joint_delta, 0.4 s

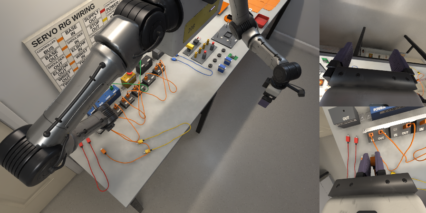R joints 5 79 -110 126 15 -46 86, -113 -376 937, -43 3 -90, 3 100 1, 15. L joints 11 25 -32 104 27 -99 36, 403 197 944, 0 0 -100, 0 -100 0, 94. Torso joints 572. Base. Camera 339 -540 1760, -32 40 -86, 79 61 0

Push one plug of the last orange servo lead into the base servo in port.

R344385485485093342771485 B500500500
